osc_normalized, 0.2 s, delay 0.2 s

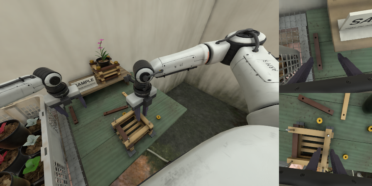R 383 -171 886, 1 0 -100, 21 -98 0, 34. L 610 144 856, 20 5 -98, 22 -98 0, 89. Base. Camera 144 -38 1302, 65 -33 -68, -45 -89 0

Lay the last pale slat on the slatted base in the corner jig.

[0.000, 0.000, 0.025, 0.000, 0.000, 0.000, 0.47, 0.000, 0.000, 0.000, 0.000, 0.000, 0.000, -0.39, 0.000, 0.000, 0.000]
